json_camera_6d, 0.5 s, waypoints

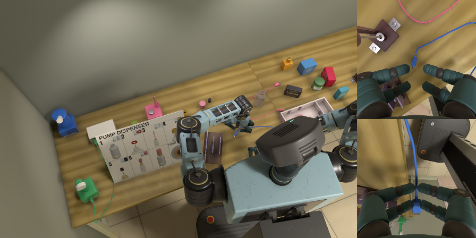R 353 206 1476, -41 57 72, 38 82 -43, 3, tips 19 -10 109, 19 10 109, -19 13 111, -19 -13 111. L 297 44 1549, 9 46 88, 91 31 -26, 21, tips 19 18 109, 19 -18 109, -19 -18 109, -19 18 109. Base. Camera 1472, -3 -46 -89
{"right": {"position": [0.353, 0.206, 1.476], "rotation": [0.832, -0.092, 0.547, 0.376, 0.819, -0.434], "gripper": 0.003, "thumb": [0.019, -0.010, 0.109], "index": [0.019, 0.010, 0.109], "middle": [-0.019, 0.013, 0.111], "ring": [-0.019, -0.013, 0.111]}, "left": {"position": [0.297, 0.044, 1.549], "rotation": [0.394, -0.830, 0.395, 0.915, 0.310, -0.260], "gripper": 0.021, "thumb": [0.019, 0.018, 0.109], "index": [0.019, -0.018, 0.109], "middle": [-0.019, -0.018, 0.109], "ring": [-0.019, 0.018, 0.109]}, "base": [0.000, 0.000, 0.000]}

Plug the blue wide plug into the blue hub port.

{"right": {"position": [0.352, 0.206, 1.476], "rotation": [0.834, -0.097, 0.543, 0.379, 0.817, -0.435], "gripper": 0.003, "thumb": [0.019, -0.010, 0.109], "index": [0.019, 0.010, 0.109], "middle": [-0.019, -0.010, 0.087], "ring": [-0.019, 0.010, 0.087]}, "left": {"position": [0.306, 0.034, 1.576], "rotation": [0.539, -0.773, 0.335, 0.841, 0.470, -0.269], "gripper": 0.020, "thumb": [0.019, 0.019, 0.109], "index": [0.019, -0.018, 0.109], "middle": [-0.019, -0.018, 0.109], "ring": [-0.019, 0.019, 0.109]}, "base": [0.000, 0.000, -0.001]}
